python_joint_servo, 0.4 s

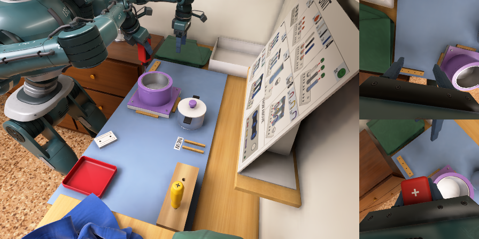R joints 106 -10 -91 97 84 -62 46, 318 232 205, 20 46 -86, 91 -40 0, 42. L joints 87 69 -75 102 92 -102 33, 435 368 181, -1 0 -100, 0 -100 0, 76. Torso joints 390. Base. Camera 661 -544 654, -15 68 -71, 96 28 7
right.servo_j([1.843, -0.171, -1.582, 1.691, 1.464, -1.091, 0.801])
right.gripper.move(0.042)
left.servo_j([1.526, 1.202, -1.316, 1.777, 1.601, -1.789, 0.573])
left.gripper.move(0.076)
torso.move(0.390)
base.move(0.000, 0.000, 0.000)

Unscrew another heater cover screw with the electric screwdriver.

right.servo_j([1.860, -0.163, -1.554, 1.693, 1.486, -1.113, 0.792])
right.gripper.move(0.032)
left.servo_j([1.527, 1.203, -1.315, 1.780, 1.602, -1.790, 0.575])
